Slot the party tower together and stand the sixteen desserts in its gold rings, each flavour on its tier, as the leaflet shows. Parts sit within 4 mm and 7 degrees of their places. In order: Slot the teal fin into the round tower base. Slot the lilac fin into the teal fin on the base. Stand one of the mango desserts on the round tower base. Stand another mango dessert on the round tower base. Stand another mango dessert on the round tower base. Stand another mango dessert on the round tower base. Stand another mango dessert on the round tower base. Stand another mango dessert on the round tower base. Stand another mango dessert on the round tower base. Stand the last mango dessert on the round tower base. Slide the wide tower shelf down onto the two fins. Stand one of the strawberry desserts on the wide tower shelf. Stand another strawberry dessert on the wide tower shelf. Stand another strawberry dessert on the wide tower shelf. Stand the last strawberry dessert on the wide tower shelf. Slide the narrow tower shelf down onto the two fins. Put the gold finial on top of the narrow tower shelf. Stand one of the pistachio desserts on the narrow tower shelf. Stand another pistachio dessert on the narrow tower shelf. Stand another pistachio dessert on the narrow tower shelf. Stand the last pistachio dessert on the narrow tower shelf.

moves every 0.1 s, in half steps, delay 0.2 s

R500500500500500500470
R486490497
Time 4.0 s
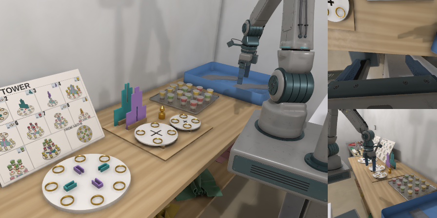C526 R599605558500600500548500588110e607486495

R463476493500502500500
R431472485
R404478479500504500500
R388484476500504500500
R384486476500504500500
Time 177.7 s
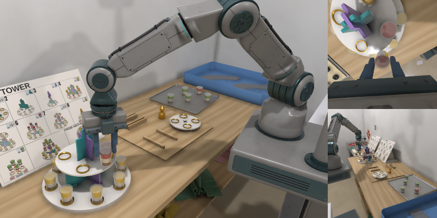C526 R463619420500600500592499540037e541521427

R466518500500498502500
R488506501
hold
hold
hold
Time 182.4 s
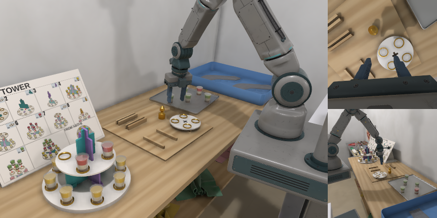C526 R523627540496600509592500540054e555500487

R550512615
R548514613502500500500
R548514613e511534569
R548514613504500502500
R548512613
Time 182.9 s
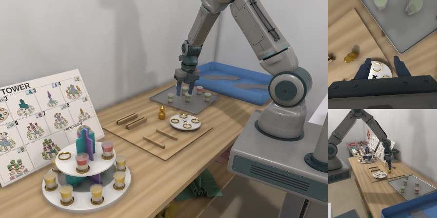C526 R535631569495599511592500540054e559506506

R550514613
R550514615
R548514615504500502500
R548514613
R548512611
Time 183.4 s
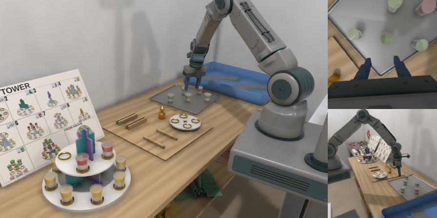C526 R547634598494599512592500540054e563517524

R548514613502500500500
R548514613504500500500
R546518607
R536526586504500502500
R524532558
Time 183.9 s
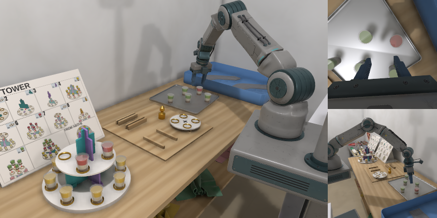C526 R559638626494599514592500540054e571533541

R510524529
hold
hold
hold
R500500500
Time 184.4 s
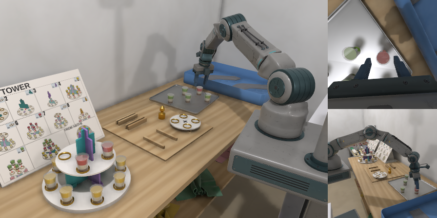C526 R563643637493599515592500540054e576546550

hold
R500502504
R501508508
R500520506
R500530502
R500534500
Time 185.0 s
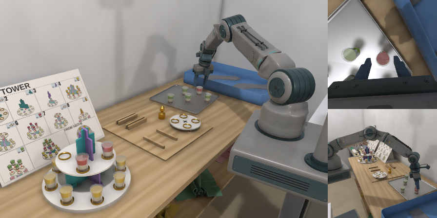C526 R563644638493599516592500540054e577547550

R500530500
R500518500
R500506500
hold
R500500500500500500482
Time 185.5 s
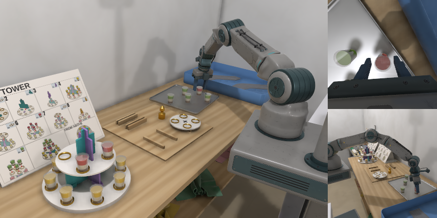C526 R563650638493599516592500540054e577551551

hold
hold
R500500500
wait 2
R500468498500498500495
R495436492500496500500
R478412473502492500500e482426467
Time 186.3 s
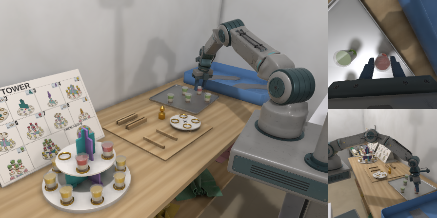C526 R563650638493599516592500540038e577551552

R460416449500490500504
R439434428500488500500
R432456415500488500500
R425478407498488500500
R421486405498490498500
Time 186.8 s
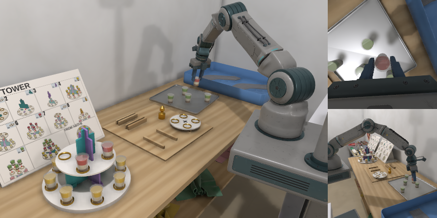C526 R554632627491598516588500547037e572534543

R421492403498490498500
R421492403500490500500
R423492403500490500500
R423492405500490500500
R421494403500490500500
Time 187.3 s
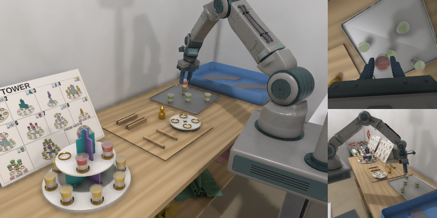C526 R535629603490598515583500555037e563521528

R421492405500490500500
R423492403498490500500
R423492405498490500500
R423494405498488500500
R421494403500488500500
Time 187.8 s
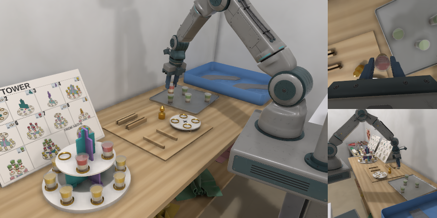C526 R516627578489598514578500562037e555513513

R421492403500490500500e467492436
R421492403500490500500e467494434
R421492405500490500500e470498438
R423492405500490500500e474500442
R423492403500490502500e476502444
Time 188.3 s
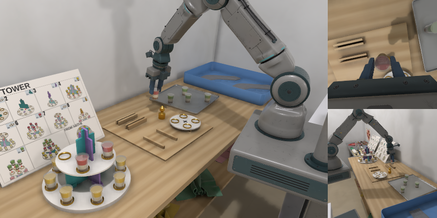C526 R497626554488598513572500569037e548511498

R423492403500490502500
R421494403500490500500
R421494405498490500500
R421492403500490500500
R425492403500492502500
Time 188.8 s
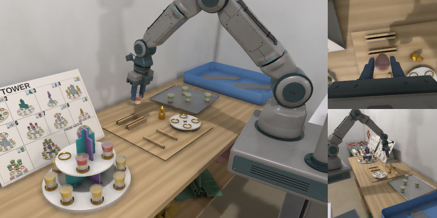C526 R477624530487598512566500575037e541512484

R425492401500492500500
R425492403500492500500
R425494403500492500500
R425494401500492502500
R427492401500492502500
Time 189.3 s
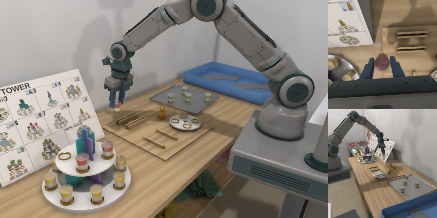C526 R459622506486598511560500580037e535516471

R429492399500492500500
R433492396500490500500
R435494396500490500500
R436492394500488502500
R440492392498488502500
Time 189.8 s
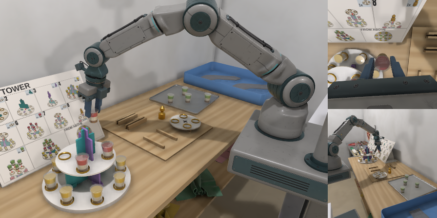C526 R441620480486598510554500584037e528525459

R450492387498484500500
R462494384500482500500
R482494379500484500500e496530444
R500498382500486502500e506514439
R509508405500490502500
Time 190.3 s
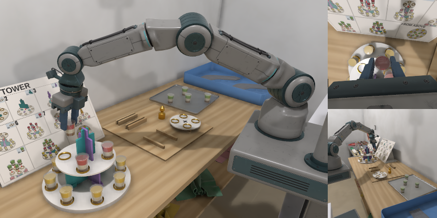C526 R429619453484598508543500590037e523537450

R510520435500492500500
R504516468
hold
R500500500
hold
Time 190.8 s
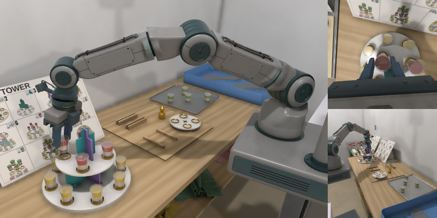C526 R430621435484598507537500593037e524540439

hold
hold
R502512500
R504522500
R504530500500498500500
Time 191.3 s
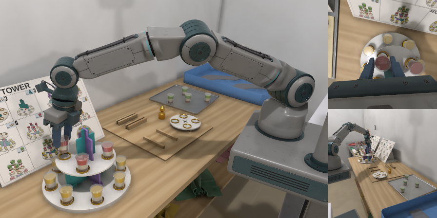C526 R430621435484598506537500593037e524541439

R502524500
R500516502
hold
hold
R502502500500500500511
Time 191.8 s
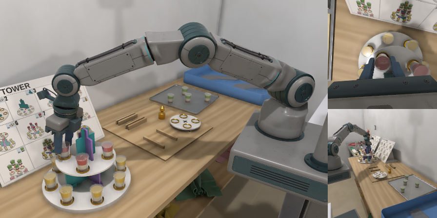C526 R430627435483598506536500593037e524542439

hold
hold
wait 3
R500470502
R500436504
R503406518
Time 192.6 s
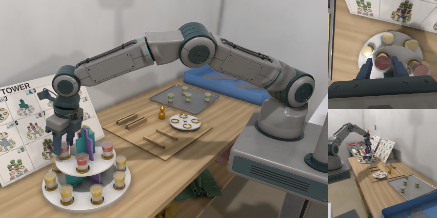C526 R431627435484598506536500593048e524542439

R511408539500498498500
R523442569500492496500
R540486591499484492533
R559516596499482492500
R573522591498484494500
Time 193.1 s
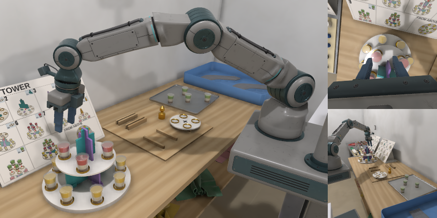C526 R433609442484599506534500594048e527532443

R582524584498488494500
R586524584500490494500
R586526582500490496500
R588524580500490496500
R590524580500492496500e533460536
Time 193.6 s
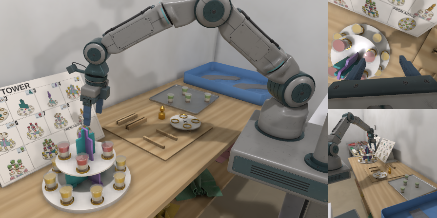C526 R450615464489599503522500598081e535517455

R590524578500494496500
R590524578500494496500
R590524578500494496500
R592524578500492496500
R592524576500492496500
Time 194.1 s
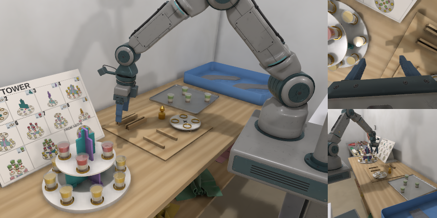C526 R472621484491600502515499599081e543507465

R592524576500492496500
R592524576500490496500
R592526576500490496500
R592524576500490494500
R592524578500490494500
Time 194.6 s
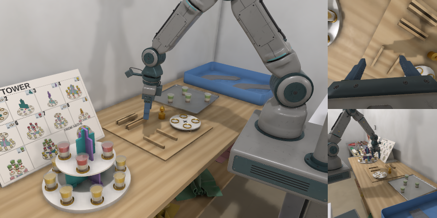C526 R495627503493600501507499600081e550502478

R592524576500490496500
R593526576500490496500
R593526576500490496500
R589534574500490494500
R583542568500490496500
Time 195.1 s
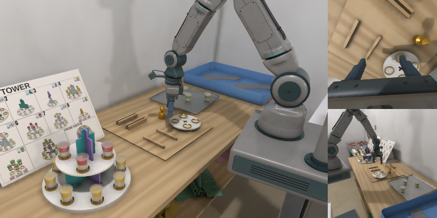C526 R517633522497600501498499600081e557501493

R560550550500492496500e500528554
R536550528e489530541
R513534511e487522521
Re495510508
hold
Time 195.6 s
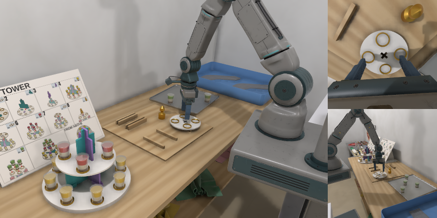C526 R534644536500600500491500600081e560506507

hold
hold
R500514502
R500526504
R500534504
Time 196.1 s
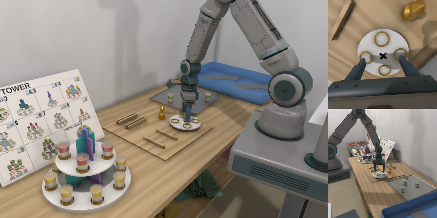C526 R535645537500600500491500600081e559507508

R500530502
R500518500
R500508500
hold
R500500500500500500482
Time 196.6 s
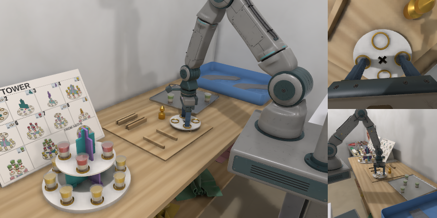C526 R535652537500600500491500600081e556512512

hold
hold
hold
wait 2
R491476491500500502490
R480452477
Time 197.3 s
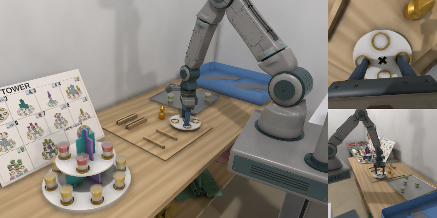C526 R535652538500600500491500600070e556512512

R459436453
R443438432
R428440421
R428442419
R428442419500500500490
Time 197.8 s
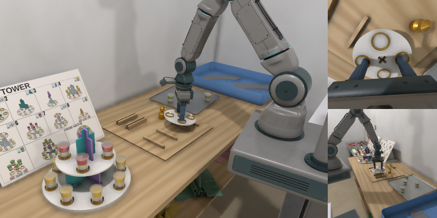C526 R526640527499600500491500600069e557505501

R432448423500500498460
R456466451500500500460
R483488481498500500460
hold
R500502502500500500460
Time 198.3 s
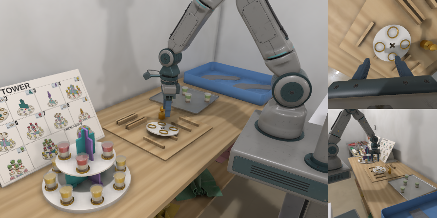C526 R512628510500600501491499600060e556499484

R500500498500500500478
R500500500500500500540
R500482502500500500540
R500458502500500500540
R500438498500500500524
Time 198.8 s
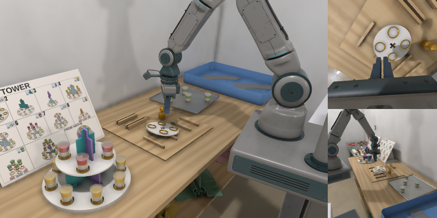C526 R512628511500600500491500600021e556499484

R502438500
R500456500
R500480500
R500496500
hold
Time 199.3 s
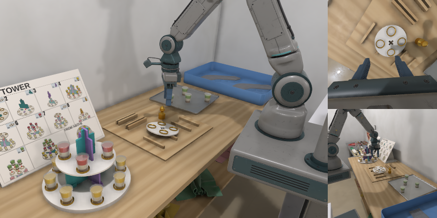C526 R512616511500600500491500600060e564494481

hold
R497510520496500504522
R495524538492502507500
R494554551489502509500
R493578545487502511500
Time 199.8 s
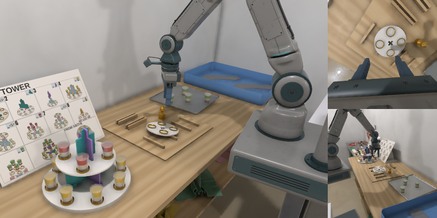C526 R511617513498600498491501600076e564494482

R496598532489502511500
R497600520491502509500
R497586508492502507500
R498562502494502506500
R500532500
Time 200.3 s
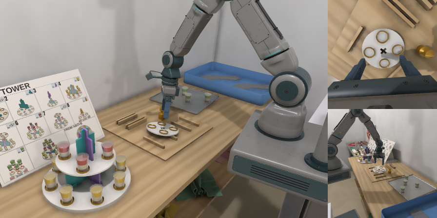C526 R510638521491599489493511599082e556505500

R502512500
hold
hold
hold
R498516498
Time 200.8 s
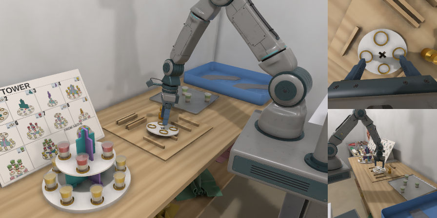C526 R510644521489599487493512599082e554510506

R496534496500500498500
R496544494
R496538494
R498524496
hold
hold
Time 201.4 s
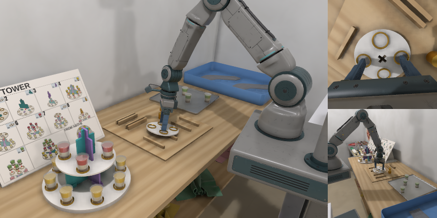C526 R509651520490599487493512599082e550515508

R500498500500500500481
hold
R500500500
hold
hold
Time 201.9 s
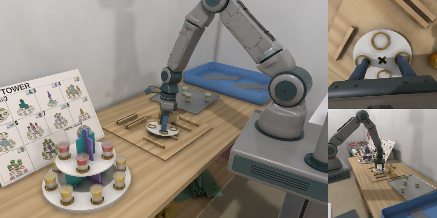C526 R509652520490599487493512599069e549516509

hold
R498470496502500500490
R493440490
R478414471502500498500
R464410450504500496500
R447416432
R440426418504498498500
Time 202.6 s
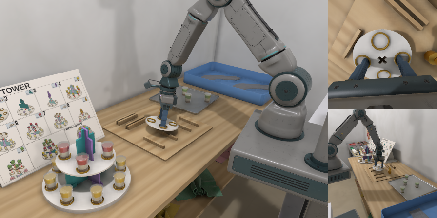C526 R507643518490599488494511599069e552509503

R438434416504498498500e494478416
R436436416504500496500
R438440412504500496500
R436442412
R436446412502500498500
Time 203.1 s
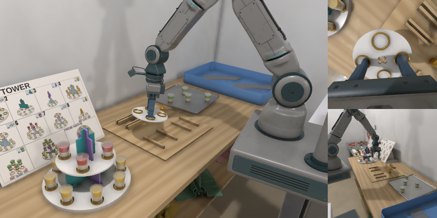C526 R493624499493599491493508599069e552501481

R434450410504500498500
R431456409504498498500
R431462407504498498500
R431468405504500496500
R431472403504500496500
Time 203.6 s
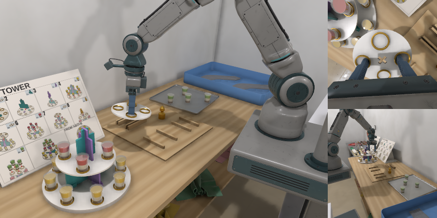C526 R477611476496600495493505600069e550501467

R429478403504500498500
R429482403504498498500
R429486403
R431488405502498498500
R445502424502500498500
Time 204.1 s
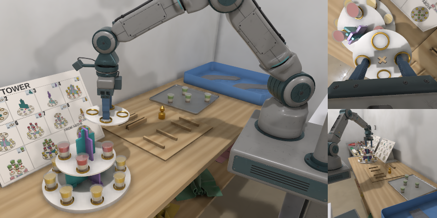C526 R460604453499600498493502600069e541510455

R460516447504500500500
R480516473502500500500
R493506490
hold
hold
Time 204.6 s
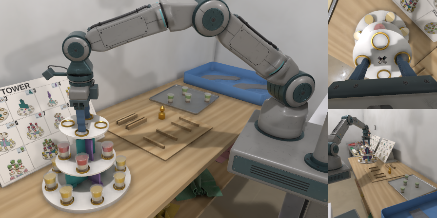C526 R448606435501600501492499600069e531524447

hold
R500502502500500496500
R500504504499500492500
R500510504499500492500
R500512502
